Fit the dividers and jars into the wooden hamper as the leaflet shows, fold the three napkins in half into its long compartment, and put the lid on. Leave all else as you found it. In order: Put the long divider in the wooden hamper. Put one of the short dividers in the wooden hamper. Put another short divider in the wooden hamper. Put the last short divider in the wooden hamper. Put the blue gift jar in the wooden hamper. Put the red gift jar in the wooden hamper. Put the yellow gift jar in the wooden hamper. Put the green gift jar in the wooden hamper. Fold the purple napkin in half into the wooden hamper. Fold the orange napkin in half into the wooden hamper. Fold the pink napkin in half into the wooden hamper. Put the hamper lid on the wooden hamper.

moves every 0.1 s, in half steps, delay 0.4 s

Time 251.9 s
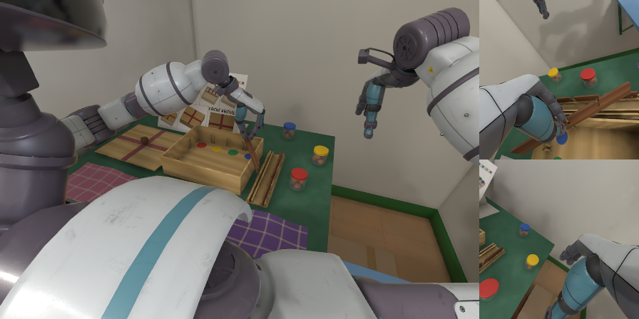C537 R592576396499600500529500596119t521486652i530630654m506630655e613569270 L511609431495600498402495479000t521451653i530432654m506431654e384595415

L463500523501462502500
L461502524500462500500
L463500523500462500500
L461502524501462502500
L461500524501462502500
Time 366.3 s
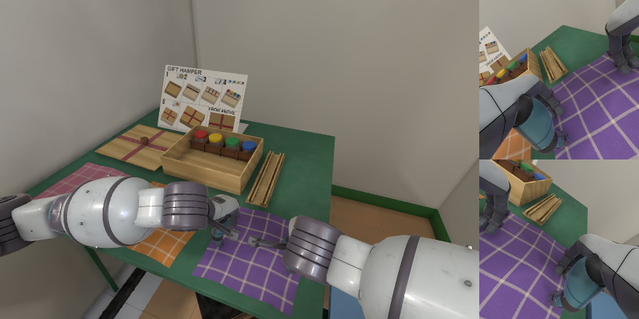C537 R539641332500600500537500593035t521530653i530586654m506586655e607555227 L494642349500600500463500407035t521469653i530414654m506414654e372613333

Rt501512498i500493499m500496499 Lt501491499i500506499m500503500
Rt502518496i500489498m500494498 Lt500498500i500502500m500502500
Rt501515496i500491498m500494498 Lt500495499i500504499
Rt499491502i500504501m500499501 Lt501488497i500508498m500506499
Rt499488503i500505502 Lt500501501i500501501m500502500
Rt499490503i500505502 Lt500502501i500498501
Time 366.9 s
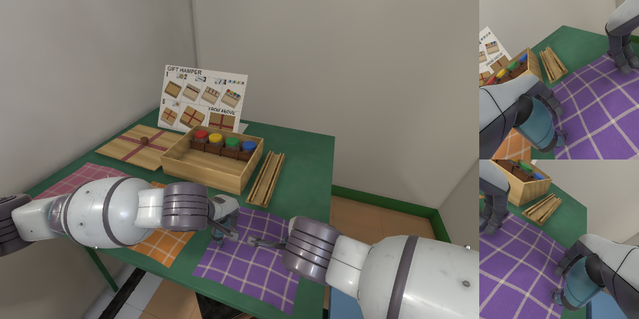C537 R539641332500600500537500593024t522538652i530581654m506585654e607555227 L495642349500600500463500407029t522465652i530417654m506416654e372613333

Rt500501500i500500501m500501500 Lt500496500i500503500m500503500
Rt501508498i500497499m500498499 Lt500502500i500499500m500499500
Lt500497500i500503500m500501500
Rt500496501i500502501m500499501 Lt499506502i500497501m500500501
Rt499495502i500502501 Lt500503501i500498501
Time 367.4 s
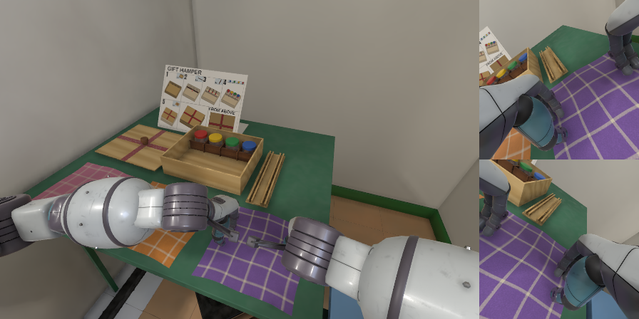C537 R538641332500600500537500593024t521537653i530579654m506582654e607555227 L494642349500600500463500407023t522462652i530421654m506418654e372613333

Rt499494502i500503501m500501501 Lt500502501
Rt500504499i500498499m500498499 Lt500494498i500504499m500502499
Rt501512497i500493498m500495499 Lt501487497i500509498m500504499
Rt502519494i500488497m501493498 Lt502482495i500512497m500506498
Rt502522493i500487496m501493498 Lt502481493i500513495m500507497
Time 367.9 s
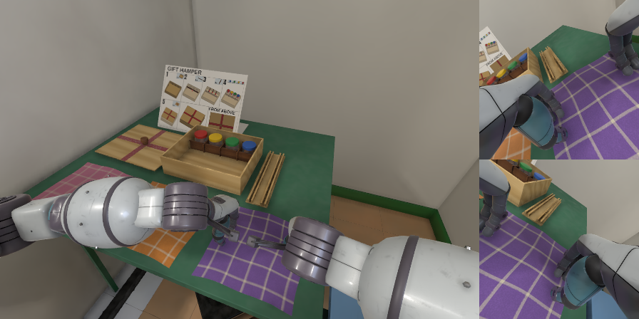C537 R539641332500600500537500593021t522538653i530579654m506581654e607555227 L494642349500600500463500407022t522462653i530421654m506419654e372613333

Rt502515495i500490497m500494498 Lt501486495i500510497m500507498
Rt501509497m500495499 Lt498514504i500493503m500497502
Rt499485505i500506503m500503503 Lt499512504
Rm500504503 Lt499513504i500493502m500497502
Ri500506502 Li500494502m500500501
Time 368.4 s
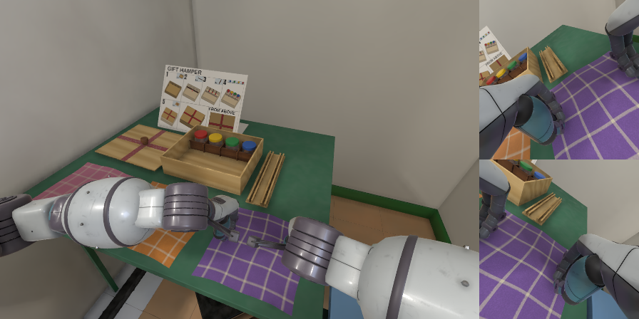C537 R539642332500600500537500593000t523555648i530569652m506574652e607555227 L494642349500600500463500407000t523446648i530432652m506426652e372613333

Rt499494502i500506502m499503502 Li500495501
Rt499494501m499503501 Li500495501
Rt499494501i500506501
Rt499494501i500506501m500503501 Li500497501
R501502502t500496501m500503501 L501502502
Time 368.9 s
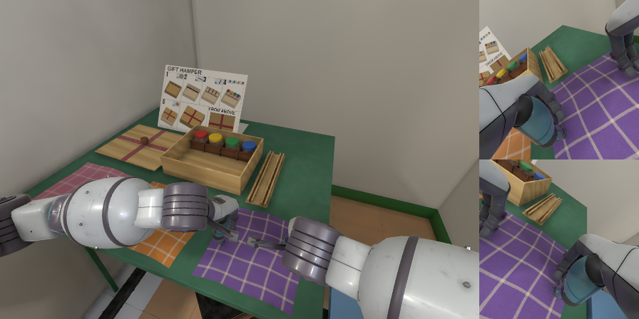C537 R538641332500600500537500593009t522544652i530573654m506574654e607555227 L494642349500600500463500407014t521459653i530426654m506424654e372613333

hold
hold
Ri501503501
R500502500i501502501
Rt500499500
Ri500502501m501501500 L500500500i500498500
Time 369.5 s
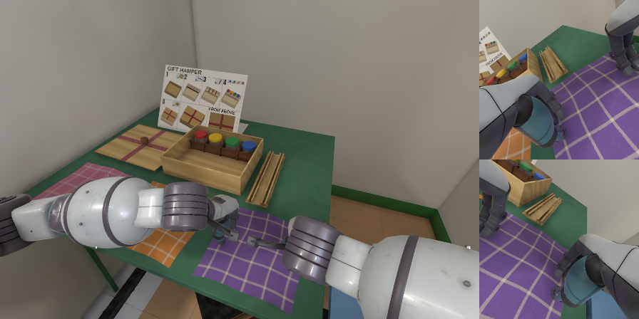C537 R538641332500600500537500593019t521538654i530577655m505577655e607555227 L494642349500600500463500407016t521460653i530424655m506424654e372613333

R501498502t500501500 L500496500
R502492499t500500499i500504501m500502500 L500490500t500502500i500497500m500498500
R502492499t500497500i500507500m500504500 Lt500505500i500496500m500495500
Rt500493500i500507499m500507500 Lt500508500i500494500m500492500
Rt500490500i500508499m500509500 Lt500510500i500492500m500490500
Rt500489500i500508500m500510500 Lt500511500i500490500m500489500
Rt500489500i500509500m500511500 Lt500511500i500489500m500489500
Rt500489500i500510500m500511500 Lt500511500i500489500m500489500
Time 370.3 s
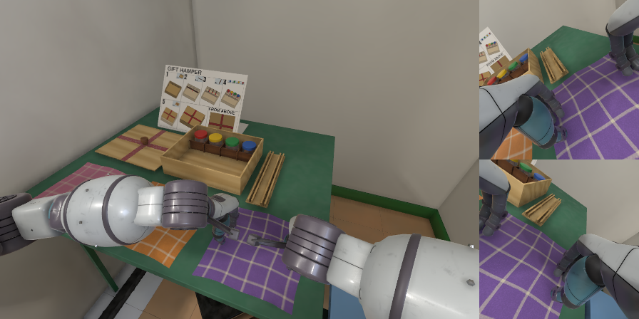C537 R539640332500600500537500593022t521537653i530581656m506579655e607554226 L494640349500600500463500407020t521462653i530420655m506422654e372613333

Rt500489500i500511500m500511500 Lt500512500i500489500m500489500
Rt500490500i500509500m500509500 Lt500510500i500491500m500490500
Lm500494500
hold
hold
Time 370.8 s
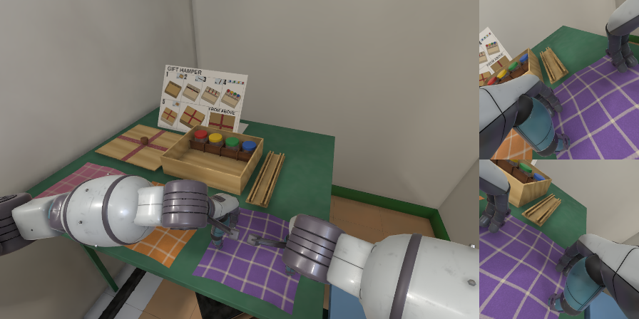C537 R539640332500600500537500593053t521522653i530595655m506595655e607554226 L494640349500600500463500407053t521478653i530405655m506405654e372613333

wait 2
R500504500 L500504500
R500508500 L500508500
R500512500 L500512500
R500510500 L500510500
R500508500
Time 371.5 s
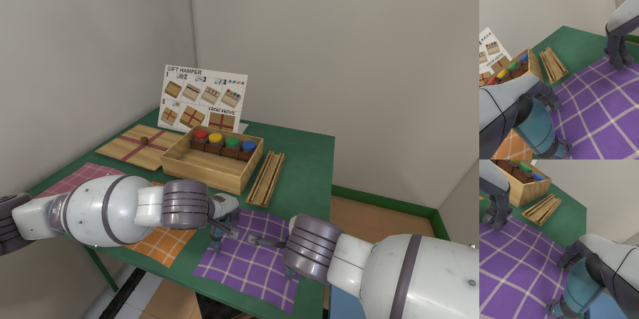C537 R539640332500600500537500593072t521512653i530604655m506604655e607554226 L494640349500600500463500407071t521488653i530396655m506396654e372613333

L500506500
hold
hold
Rt501504500i500499500m500499500 Lt500497500i500501500m500501501
Rt501503500i500501500m499500500 Lt500498500i500499500m500500501
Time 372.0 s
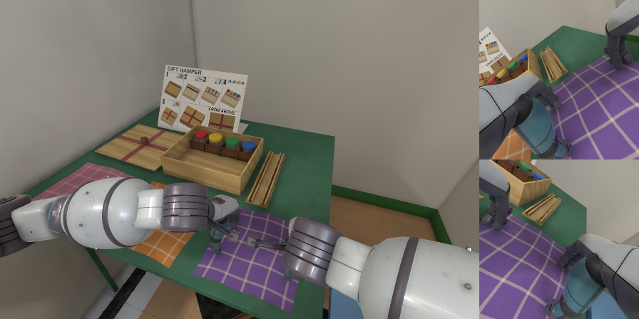C537 R539641332500600501537499593072t521512653i530604655m506604654e607555227 L494642349500600501463501407072t521488653i530396655m506396654e372614333

Rt501511500i499495500m500497500 Lt501489500i500506500m500503500
Rt501519498i499489499m500494499 Lt501480498i500512499m500506499
Rt501525496i500484498m500491499 Lt502474496i500517498m500509499
Rt501516498i500488499 Lt501481497m500509499
Rt500503500i500494500m500495501 Lt500493499i500508499m500506500
Rt499495502m500496501 Lt499504501i500502500m500503500
Rt499494501i500498500 Lt499514502i500496501m500499501
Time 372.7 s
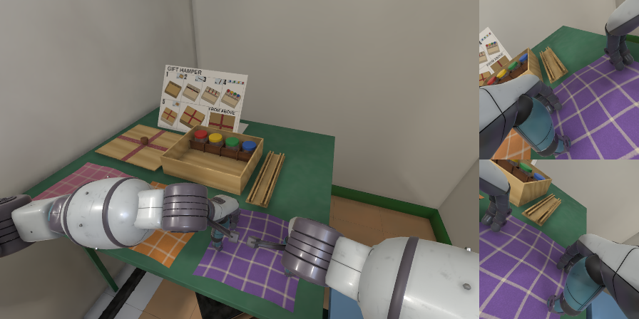C537 R539641332500600501537499593053t522525653i529598654m506600654e607555227 L494642349500600501463501407051t522473653i530403654m506400654e372614333

Rt499489501i500501500m500498500 Lt499518502i500493501m500498501
Rt499487501i500506501m500502501 Lt500514502i500493501m500498501
Rt500490501 Lt500508501i500494501m500498501
Rt500493500i500504500 Lt500505501i500495501
Rt500495500i500504500 Li500496500
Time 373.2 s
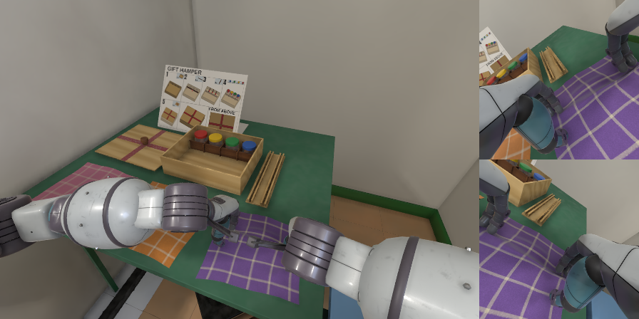C537 R539641332500600501537499593041t522532652i530591654m506595654e607555227 L494642349500600501463501407042t522469652i530409654m506405654e372614333

Rm500501500 Lt500503500
Rt500499500i501500500 Lm500498501
Rt500501500i500499500
Rt500505500i500496500m500497500 Lt500496500i500503500m500503500
Rt501505500i500497500m500499500 Lt500495500i500505500
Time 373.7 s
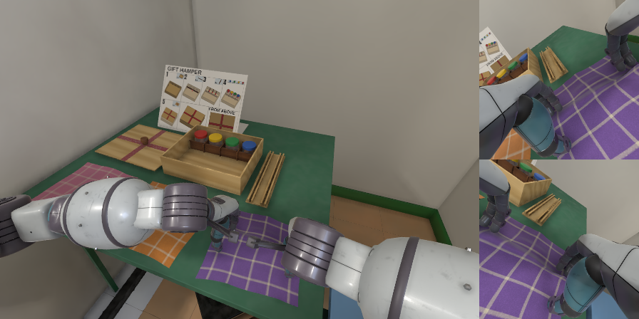C537 R539641332500600501537499593056t521519653i530597655m506596655e607555227 L494642349500600501463501407056t521480653i530404655m506404654e372614333

Rt501515498i500490499m500495499
Rt502524495i500483497m500491498 Lt500496500
Rt502525494i500481496m500490498 Lt501485498i500508499m500505499
Rt501513497i500487498m500493499 Lt502476495i500514497m500509498
Rt500505500m500494500 Lt502473494i500516497m500510498
Rt499497502i500499501m500496501 Lt501481495i499513498m500509499
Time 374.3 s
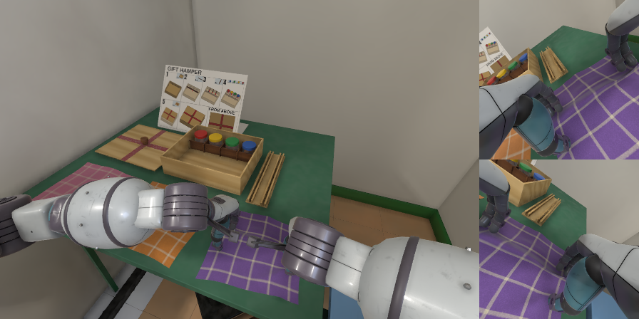C537 R539641332500600501537499593044t522529652i530593654m506593654e607555227 L494642349500600501463501407052t521478653i530406655m506406654e372614333

Rt499499501i500498500m500495500 Li499509498m500508499
Rt499501501i500497500m500495500 Lt500495499i500508499m500507500
Rt500499501i500498500m500496500 Lt498520506i501491503m500496502
Rt500496502i500500501m500498501 Lt498522506i501488504m500494503
Rt500495502i500501501m500498501 Lm500492503
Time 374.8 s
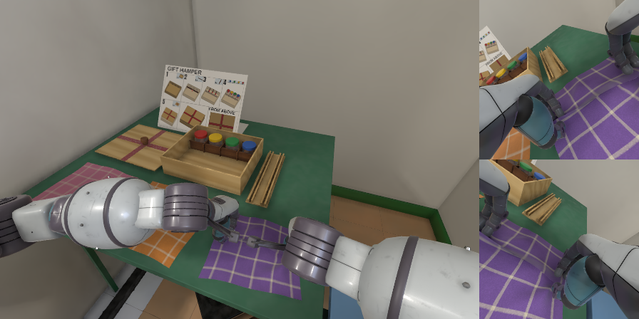C537 R539641332500600500537500593016t523545650i530578653m506584653e607555227 L494642349500600500463500407008t523449647i529423652m506418652e372614333

Rt499495502i500502501 Lt500508502i500493502
Rt499496501 Lt500504501i500494501m500495502
hold
R501502502500500500500 L501502502
Li500496501
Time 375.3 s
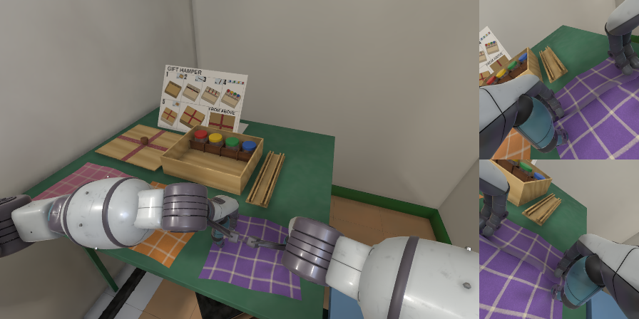C537 R539641332500600500537499593018t522541652i530578654m506581654e607555227 L494642349500600500463500407030t521467653i530418654m506417654e372614333

Lt500501500
Lt500499500i500499501
Li500499500
R500502500 Li499500500
R499502498498500501500t500499500 L500504500502500499500m500498500
R498504497t500499501i500501501 L499506498t500498500i500502500m500499500
Rm500500501 L499508498502500499500t500495500i500506500m500505500
R499506498t501509498i500495499m500497499 Lt501492498i500507498m500504499
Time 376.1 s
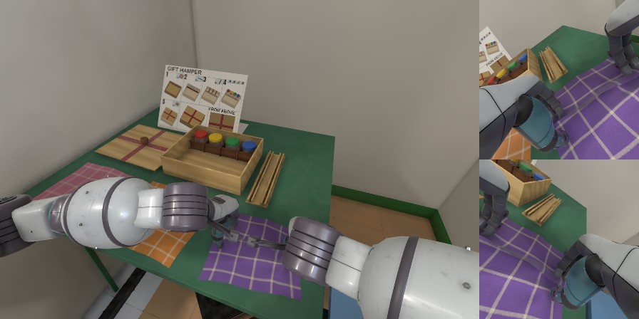C537 R539641332500600501537499593021t521538653i530579654m506580654e607555227 L494642349500600500463500407035t521469654i530414655m506415655e372614333

Rt502519494i500487496m500492497 Lt502482495i500512496m500508497
Rt502520494i500487496m500491497 Lt503474492i500516495m500509497
Rt501510497i500493498m500494499 Lt502478493
Rt500502500i500496499 Lt501490497i500506499
Rt499499501i500498500 Lt500494499m500502500
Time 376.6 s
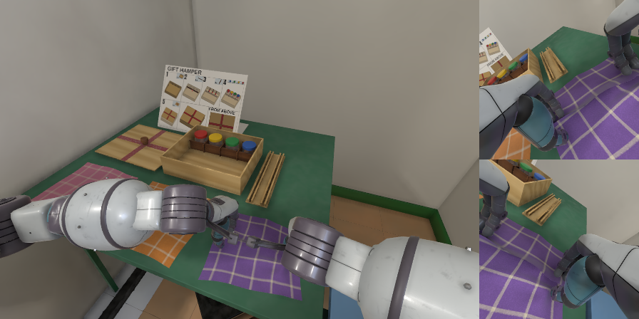C537 R539641332500600500537499593016t522542652i530577654m506580654e607555227 L494642348501600501463501407026t521465653i529421654m506418654e372614333

Rt500502500i500496499m500498500 Lt501489496i500509497m500503499
Rt500504499i500495499 Lt501488496i500510497m500504499
Rt501512496i499490497m501495499 Lt501487495i500512496m500504499
Rt501515494i499488495m501494498 Lm500504499
Ri499487495 Lt501486495i499513496
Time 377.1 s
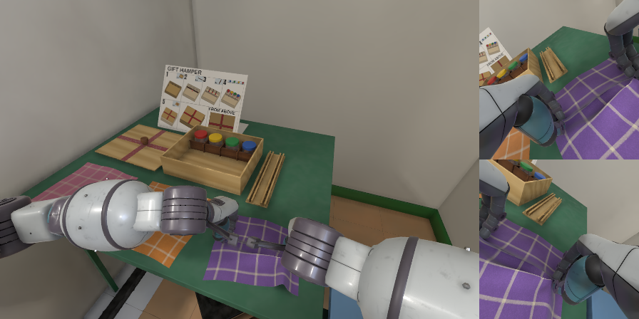C537 R538642332500600500537500593000t523552650i530571653m506573653e607555227 L494642349501600502463502407000t523448649i530429652m506427652e372614333

Rt502515494m500495498 Lm500504500
Lt501485494
Lt501484494i500514495m501504499
Rt502515494i500486495m500496499 Lt501483494i500515495m501504498
hold
R502504499t502516494 Lt501483493m500505498
R502502499i500486495m500495499 L501502502t501482493i500516494
R500498500i500485494 L501498502
R500490500t502517493m501495498 L500490500
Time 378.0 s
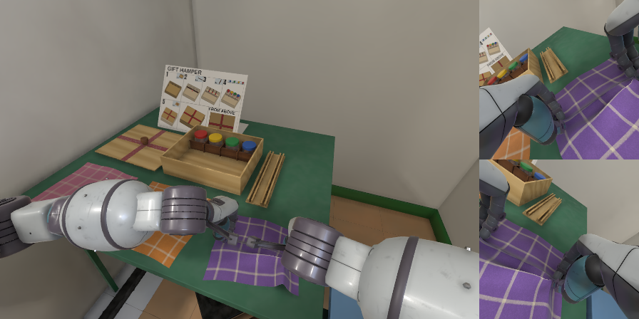C537 R538641332500600500537500593000t522554650i529570653m506569652e607555227 L494642349501600502463502407000t523448650i530429654m506431652e372614333

R500480500i499484494m501495498 L500480500i499517494
R500470500 L500470500m500505498
R500464500 L500464500t502482493
R501458502t503514494 L500458500t502481492m500505499
R501456502i500486495 L500454500i498515494e507474512
R501454502t501492504i500501501m499501502 L500454500e508472514
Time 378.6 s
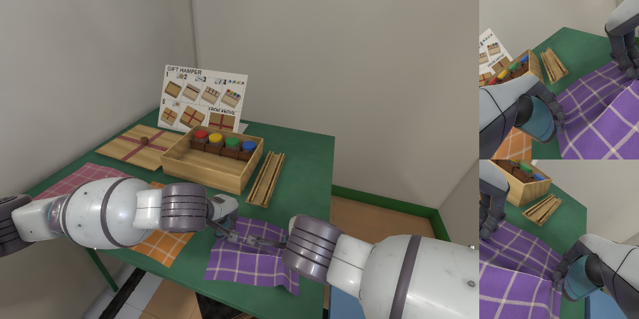C537 R539639331500600500537500593000t522558649i530568653m506565652e608555226 L494640349501600501463502407000t522447651i531430654m506432652e372613333

R500454500t501493504i500498501m499500502e499476494 L498454501498500501500t503480492i499516494m501505498e510474513
R500454500t501495503i500497500m500499502 L501456502e510478510
R498454501t501498501m500501501 L501452502
R498456501t501509497i499493498m500497499 L500456500i499517493m500506498
R500472500498500501500t503520493i499487495m501494497 L500472500t503479491
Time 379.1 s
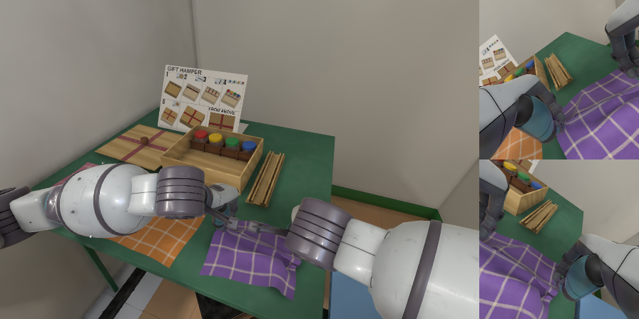C537 R539630331500600500537500593000t521558649i530568654m506565652e608551224 L494631349501600502463502407000t521448651i530431654m506433653e374608336

Rt502518493i499488495m501494497
Rt502510497i500492497m500497499 L500502500
Rt501501499i500498499m499500500
R500500500t501499500i500499500m500501501 L500500500
hold
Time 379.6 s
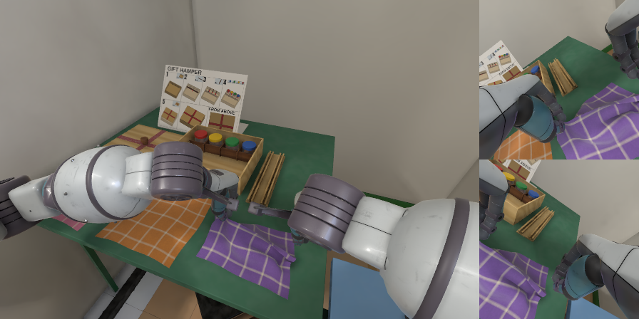C537 R539618331500600500537500593000t521554652i530566655m506564654e608546222 L494619349501600501463501407000t521448651i530432654m506434653e376603338

R500502500t500496500i500503500m500504500
R498504501t500485501i500513501m500512501
R497512502500502500500t501482500i501525502m500517500
R497518502t500477500i500516500m500520500
R495524503500502500500t500485500i500511499m500514500
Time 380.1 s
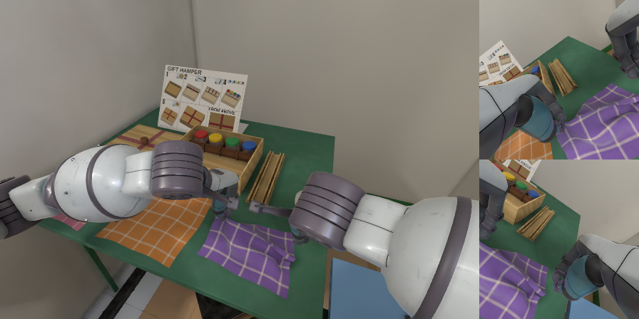C537 R539619331500600499537501593000t521552652i530567655m506564654e608546222 L494619349501600501463501407000t521448651i530432654m506434653e376603338

R495526503502504499500m500509500
R493530504i499502499
R490530503500504500500
R489528504
R487526505500504500500
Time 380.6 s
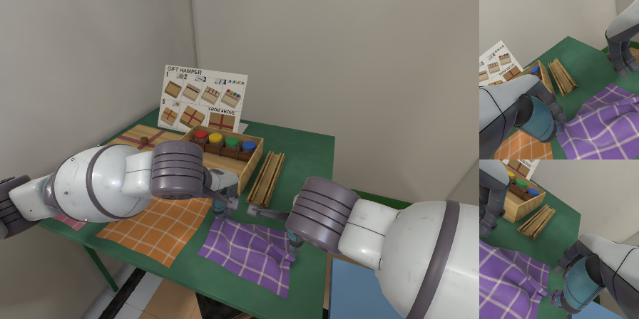C537 R538622332500600499538501593039t521528653i530588655m506587654e607548224 L494619349501600501463501407000t521448651i530432654m506434653e376603338

R487528505
R488528507e493502525
R491528505
R493528504
R496532500500502500500 L500500500
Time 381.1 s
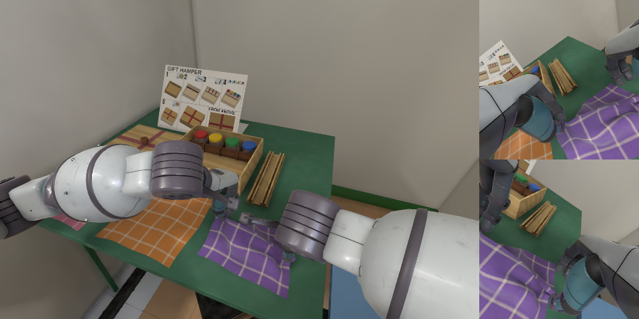C537 R535629333500600500541500591045t521525653i529590654m506590654e606550229 L494619349501600501463501407000t521448651i530432654m506434653e376603338

R497532499
R500526500
R500522500
R500514500
R499510498
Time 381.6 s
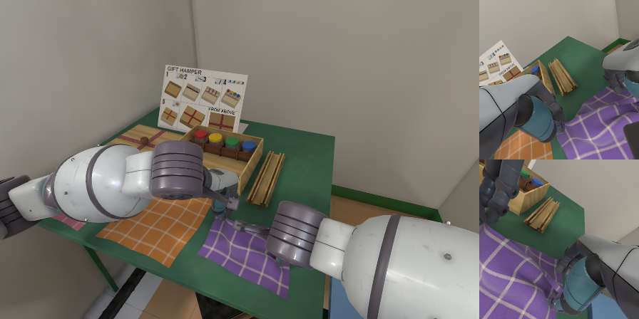C537 R533636334500600500542500591045t521525653i529590654m506590654e605552233 L494619349501600501463501407000t521448651i530432654m506434653e376603338

R500506500
hold
hold
Rt500501500
Rt500505500i500497500m500496500
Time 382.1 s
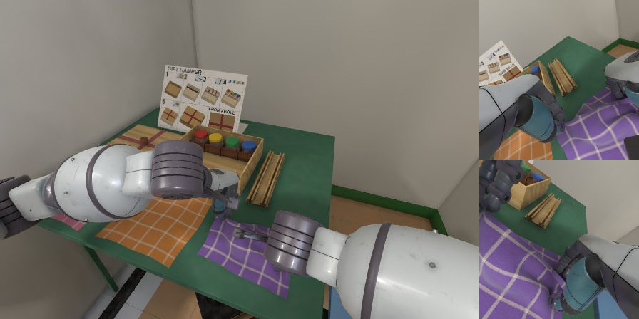C537 R533641334500600500542500591045t521525653i529590654m506590654e605555234 L494619349501600501463501407000t521448651i530432654m506434653e376603338

Ri500496500m500495500
Rt500504500
Rt500504500i500496500m500495500
Ri500496500m500495500
Rt500503500i500495500m500495500
Rt500503500i500495500m500495500
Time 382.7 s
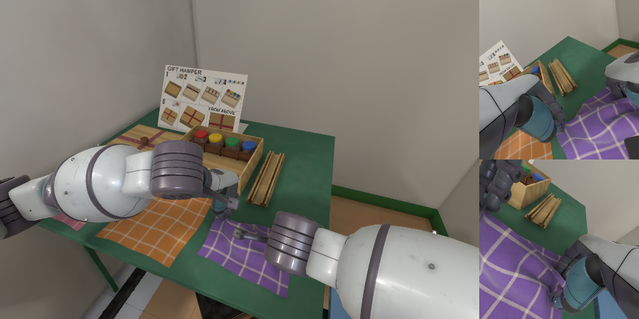C537 R533641334500600500542500591038t521529653i529588654m506586654e605555234 L494619349501600501463501407000t521448651i530432654m506434653e376603338

Rt500504500i500494500m500495500
Rt500504500i500494500m500495500
Rt500504500i500493499m500495500
Rt500504500i500492499m500495500
Rt500504500i500493499m500495500
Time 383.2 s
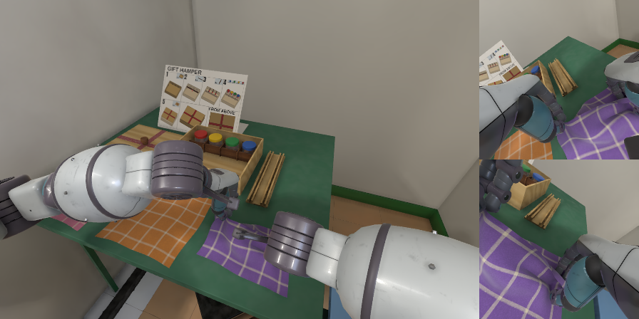C537 R533641334500600500542500591029t521533653i529585655m506580654e605555234 L494619349501600501463501407000t521448651i530432654m506434653e376603338

Rt500504500i500495500m500495500
Rt500504500i500495500m500495500
Rt500505500i500495500m500495500
Rt500505500i501494500m500495500
Rt500505500i501494500m500494500
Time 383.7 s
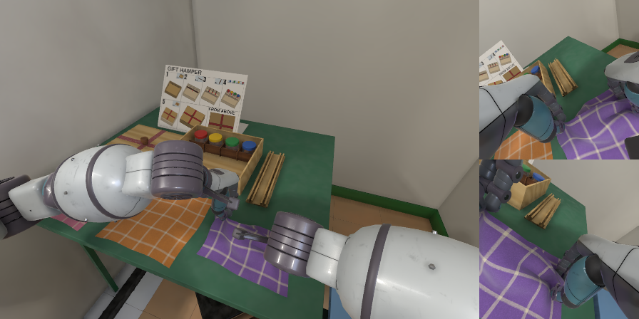C537 R533641334500600500542500591014t521539653i529576654m506571655e605555234 L494619349501600501463501407000t521448651i530432654m506434653e376603338

Rt500506500i500493500m500494500
Rt500506499i500492499
Rt499507499i500491498m500497499
Rt499507500i500493499
Rt500509497i499493498m500496498
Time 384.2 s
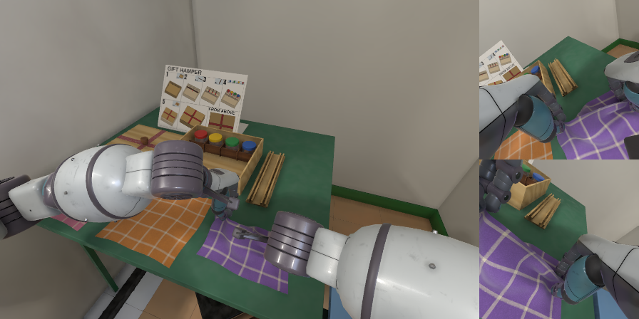C537 R533641334500600500542500591003t522544654i530571656m506564655e605555234 L494619349501600501463501407000t521448651i530432654m506434653e376603338

Rt501520493i499486495m501492496
Rt503530487i498479491m501489494
Rt503531487i498479491m501489494
hold
Ri493483492
